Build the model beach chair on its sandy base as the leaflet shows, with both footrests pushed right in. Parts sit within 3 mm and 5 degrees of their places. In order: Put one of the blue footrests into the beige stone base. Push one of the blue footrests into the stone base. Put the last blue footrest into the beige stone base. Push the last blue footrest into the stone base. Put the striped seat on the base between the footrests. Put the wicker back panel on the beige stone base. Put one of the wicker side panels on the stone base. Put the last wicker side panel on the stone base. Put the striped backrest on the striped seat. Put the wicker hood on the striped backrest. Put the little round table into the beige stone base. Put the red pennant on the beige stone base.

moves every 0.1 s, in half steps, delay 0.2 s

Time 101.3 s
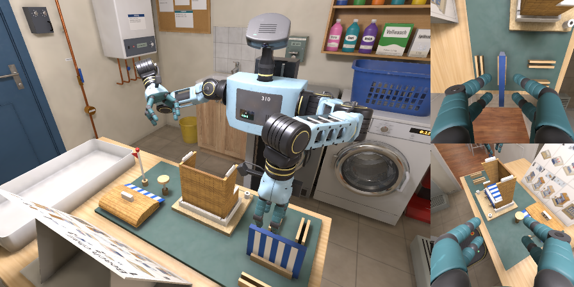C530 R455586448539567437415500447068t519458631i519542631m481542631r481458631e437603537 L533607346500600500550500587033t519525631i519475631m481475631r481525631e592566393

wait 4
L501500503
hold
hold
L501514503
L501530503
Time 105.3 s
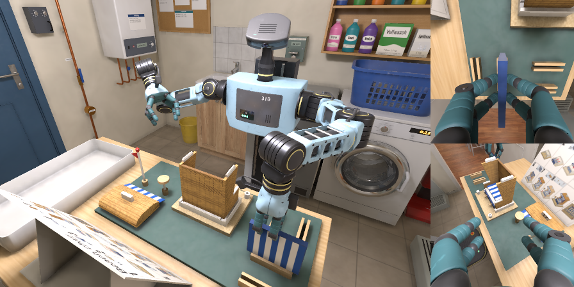C530 R455586448539567437415500447068t519458631i519542631m481542631r481458631e437603537 L533612346500600500550500586007t519512630i519488631m481488631r481512631e593568392

L475366536
L468368544497500501500
L463372551496500501500
L453384562495500502500
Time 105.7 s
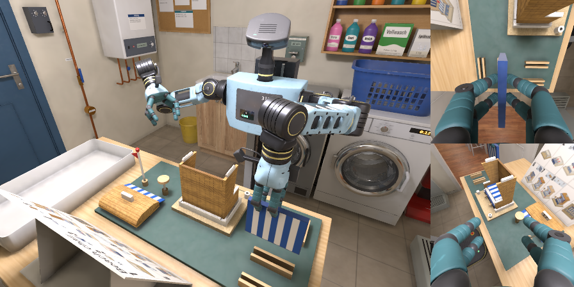C530 R455586448539567437415500447068t519458631i519542631m481542631r481458631e437603537 L529592350499600499550501587007t519512630i519488631m481488631r481512631e587559396

L442398575494500504500
L433420589492500504500
L425440599492500504500
L419456605492500504500
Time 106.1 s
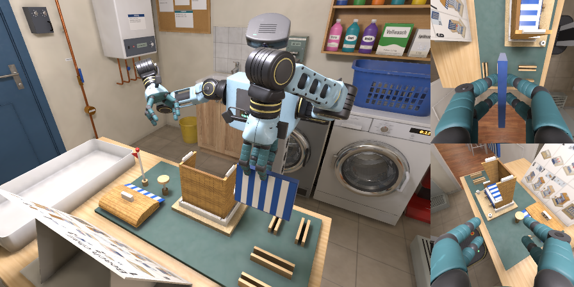C530 R455586448539567437415500447068t519458631i519542631m481542631r481458631e437603537 L521574359498600497550504586007t519512630i519488631m481488631r481512631e579550402

L416468608492500506500e459474539
L415472610492500506500e454476541
L415476610492500506500e449478548
L416482608494500506500
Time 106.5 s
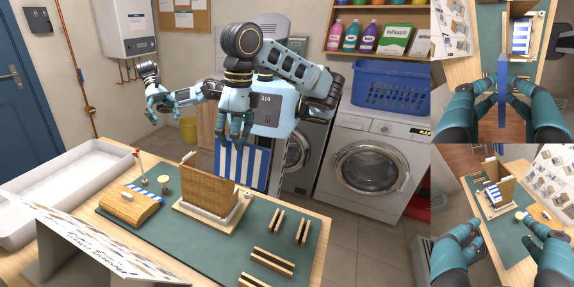C530 R455586448539567437415500447068t519458631i519542631m481542631r481458631e437603537 L508567376496600492550509586007t519512630i519488631m481488631r481512631e572546408

L421492600494500506500
L441510573
L465524541
L486526516
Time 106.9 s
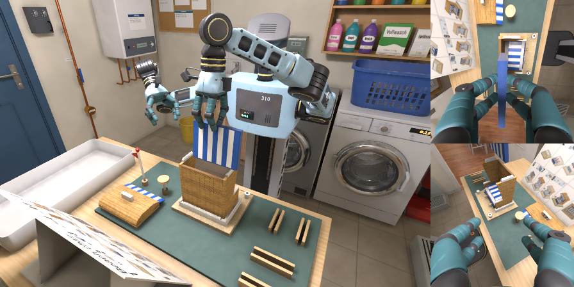C530 R455586449539567437415500447068t519458631i519542631m481542631r481458631e437603537 L494564392493599487549514586007t519512630i519488631m481488631r481512631e564544416

hold
hold
hold
hold
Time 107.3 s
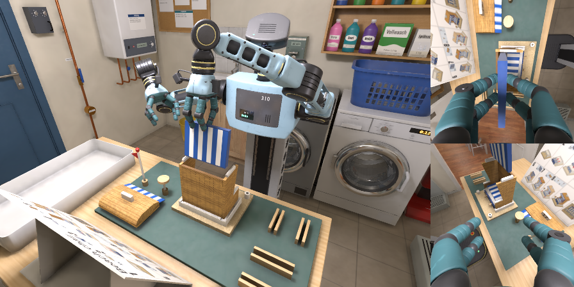C530 R455586448539567437415500447068t519458631i519542631m481542631r481458631e437603537 L490568395493599487549515586007t519512630i519488631m481488631r481512631e563545415

hold
hold
hold
hold
hold
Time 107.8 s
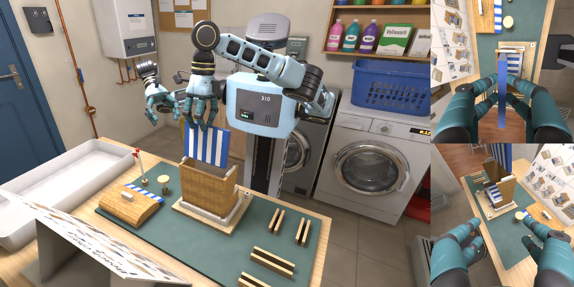C530 R455586448539567437415500447068t519458631i519542631m481542631r481458631e437603537 L490568396493599487549515586007t519512630i519488631m481488631r481512631e563545415

L506498500t500479489m500532479r500469480
hold
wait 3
L504510501497500501500
L504520501
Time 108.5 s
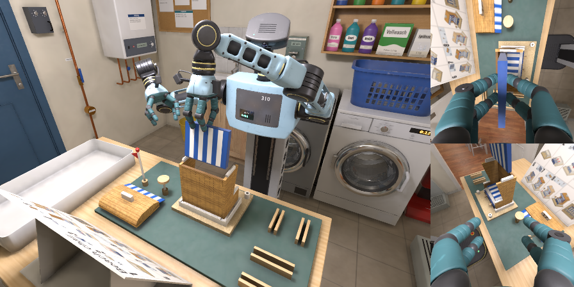C530 R455586448539567437415500447068t519458631i519542631m481542631r481458631e437603537 L491568395493599487549515586007t519512630i519488631m481488630r481512631e564545415

L506528502495500502500
L506534502495500502500
L507554505492500504500
L506578506492500506500
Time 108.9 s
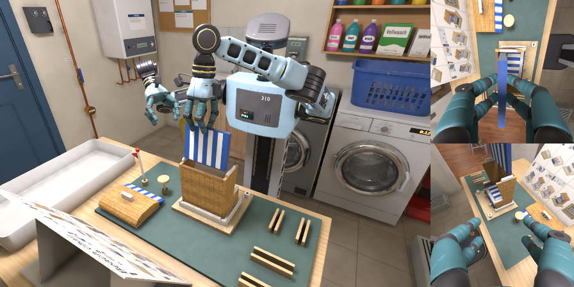C530 R455586448539567437415500447068t519458631i519542631m481542631r481458631e437603537 L491571395492599485549517585007t519512630i519488631m481488630r481512631e566546412

L506596506489500507500
L508604507489500507500
L508606507489500507500
L508602507491500507500
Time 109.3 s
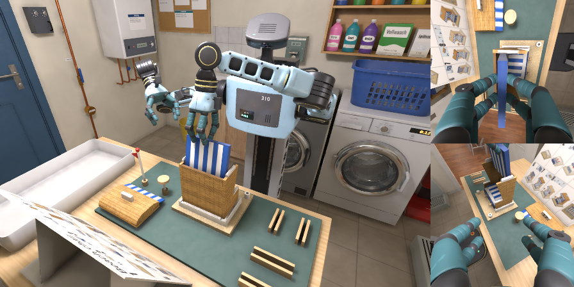C530 R455586448540567437415500447068t519458631i519542631m481542631r481458631e437603537 L491583396489597480549523584007t519512630i519488631m481488630r481512631e572551405

L504582506
L503558503497500503500
L502538501
L503530499
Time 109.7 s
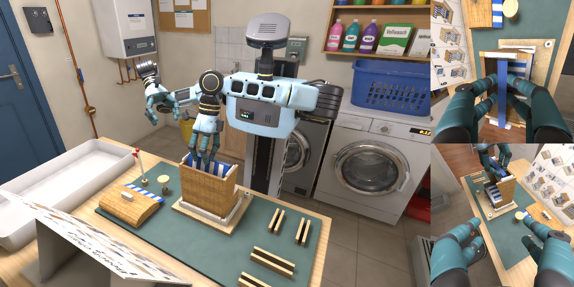C530 R455586448539567437415500447068t519458631i519542631m481542631r481458631e437603537 L491599396486596475548529583007t519512630i519488631m481488630r481512631e575556401

L503526499
L504524499
L504518501
hold
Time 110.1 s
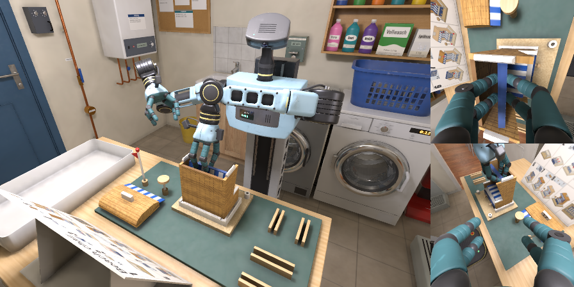C530 R455586448539567437415500447068t519458631i519542631m481542631r481458631e437603537 L491604396486596475548529583007t519512630i519488631m481488630r481512631e575558400

hold
hold
hold
Lt500484493i500527485m500525486r500475486
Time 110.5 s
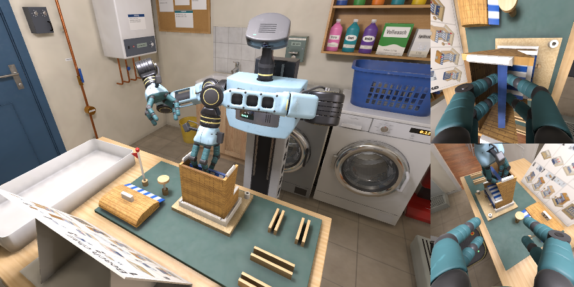C530 R455586449539567437415500447068t519458631i519542631m481542631r481458631e437603537 L491606396485596475548529583007t519512630i519488631m481488630r481512631e575558400

Lt500495498i500510496m500509496r500491496
Lt500501500i500499500m500499500r500501500
Lt500503500i500497500m500497500r500503500
Lt500504500i500496500m500496500r500504500
hold
Li500497500
Li500497500
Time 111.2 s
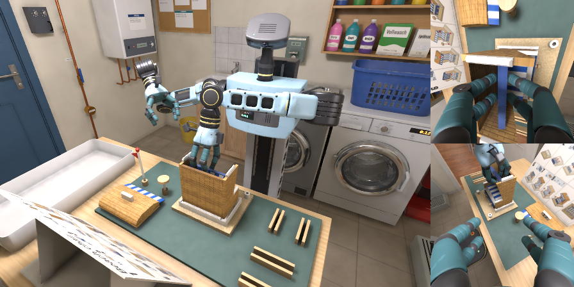C530 R455586448539567437415500447068t519458631i519542631m481542631r481458631e437603537 L491606396486596475548529583016t519516631i519484631m481484631r481516631e575559400

Lm500499500r500501500
Lt500501500r500501500
Lm500499500r500501500
hold
hold
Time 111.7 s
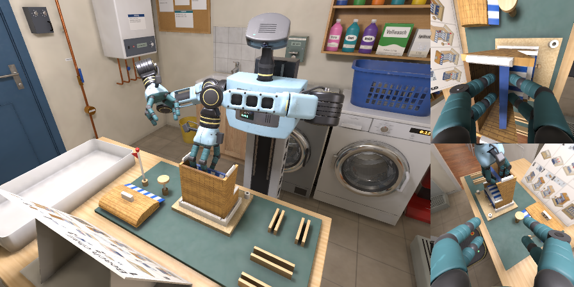C530 R455586448539567437415500447068t519458631i519542631m481542631r481458631e437603537 L491606396486596475548529583020t519518631i519481632m481482631r481518631e575559400

L504496501487500508500t500512500i500489499m500488500r500512500
L505492504474500514500t500513500i500488499m500487500r500513500
L506488506465502522500i500490500
L508486507461502522500t500504500i500495500e525472502
L505482504460502524500e521470505
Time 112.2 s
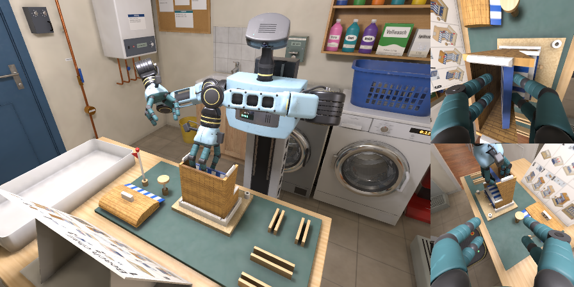C530 R455586448540567437415500447068t519458631i519542631m481542631r481458631e437603537 L491606396482593467546538580040t519529631i519472631m481472631r481528631e577557400

L501482498461500522500
L495480490465500522500
L489482482471500517500
L486488472481500512500
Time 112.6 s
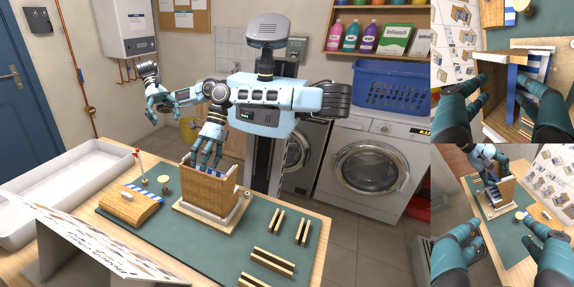C530 R455586448539567437415500447068t519458631i519542631m481542631r481458631e437603537 L491603396470580448540560569045t519531631i519469631m481469631r481531631e580552401

L484494467
L485498469
L490500475
L494498485
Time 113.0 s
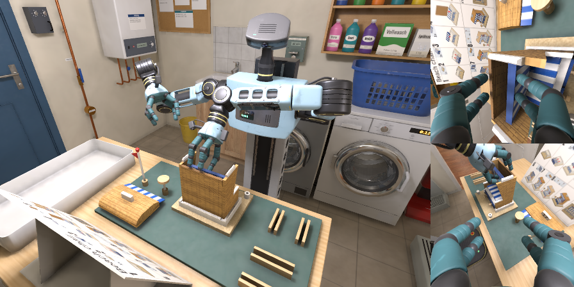C530 R455586448539567437415500447068t519458631i519542631m481542631r481458631e437603537 L488601391465572440536569562045t519531631i519469631m481469631r481531631e580552401

L498498493
hold
hold
hold
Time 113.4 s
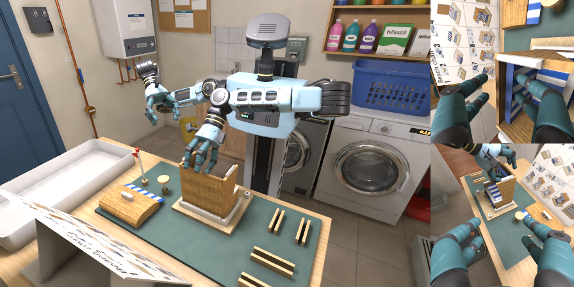C530 R455586448539567437415500447068t519458631i519542631m481542631r481458631e437603537 L487601389465572440536569562045t519531631i519469631m481469631r481531631e580553401

hold
hold
L509482510503500499500
L513464517506500496500
L515436518518500491500
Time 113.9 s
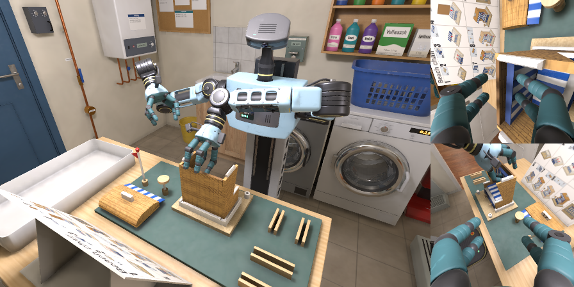C530 R455586448539567437415500447068t519458631i519542631m481542631r481458631e437603537 L487601389465572440536569562045t519531631i519469631m481469631r481531631e580553401

L519422513528500486500
L540424506539498492500
L568442498542496502500
L600464492542494514500
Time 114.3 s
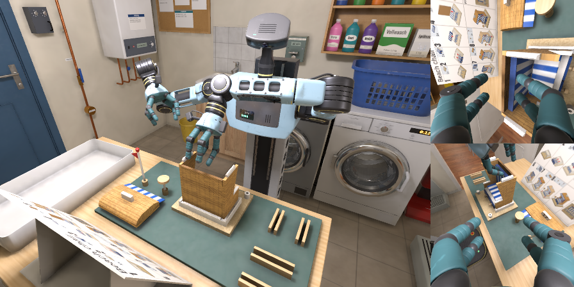C530 R455586449539567437415500447068t519458631i519542631m481542631r481458631e437603537 L490590391469581450539559570045t519531631i519469631m481469631r481531631e582550402

L620482489540492525500
L631494488539490528500
L634500487538490530500
L633502489536488530500
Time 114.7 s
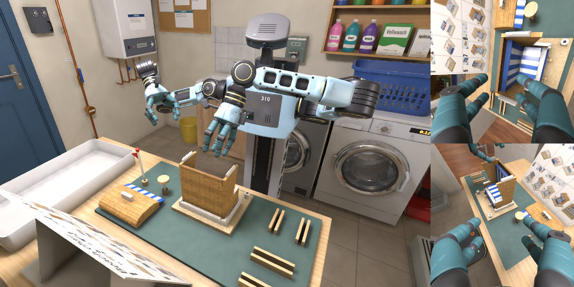C530 R455586448540567437415500447068t519458631i519542631m481542631r481458631e437603537 L506586390462586467531546583045t519531631i519469631m481469631r481531631e601553396

L633502489536488530500
L633502489536488530500e660560541
L634502487538490530500
L633504489538490530500
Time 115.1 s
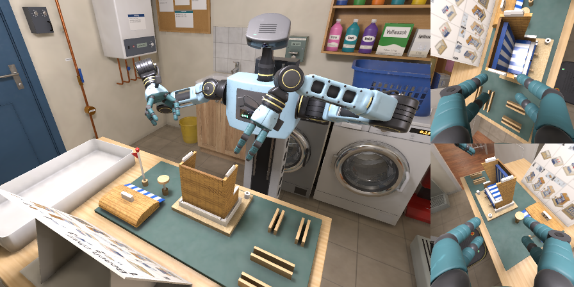C530 R455586448540567437415500447068t519458631i519542631m481542631r481458631e437604537 L526586389449584481519533593045t519531631i519469631m481469631r481531631e628564398

L633504489538490530500
L633504489538488530500
L629504490536488530500
L611502492531490526500
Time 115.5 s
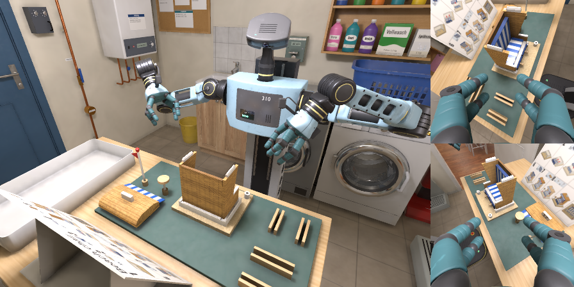C530 R455586448540567437415500447068t519458631i519542631m481542631r481458631e437603537 L547586387435576494510516598045t519531631i519469631m481469631r481531631e650574411

L589502495525494519500
L556502496517496512500
hold
hold
